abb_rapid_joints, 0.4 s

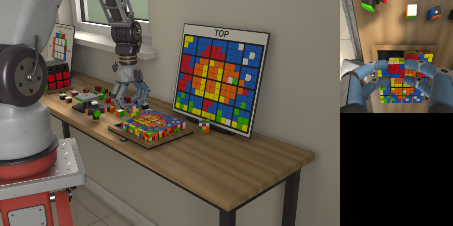R joints 43 36 113 -1 31 24, 654 -348 859, 0 0 -100, 40 -92 0, 29, tips 19 -22 130, 18 22 130, -18 22 130, -18 -22 131. Torso joints 415. Base. Camera -568 -62 1286, 89 -31 -34, -34 -94 -2
MoveAbsJ [42.8,36.4,112.8,-0.6,30.8,24.0], vmax, fine, tool0;
g_MoveTo 28.8;
Set_thumb [18.5,-22.3,130.2];
Set_index [18.4,22.5,130.2];
Set_middle [-18.4,22.4,130.2];
Set_ring [-18.4,-21.9,130.8];
Set_torso [415.2];
Set_base [0.0,0.0,0.0];

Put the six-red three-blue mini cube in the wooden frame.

MoveAbsJ [42.2,36.7,112.0,0.0,30.9,25.5], vmax, fine, tool0;
g_MoveTo 13.7;
Set_thumb [18.5,-18.6,128.2];
Set_index [18.4,14.9,126.8];
Set_middle [-18.4,14.6,126.6];
Set_ring [-18.4,-13.8,126.9];
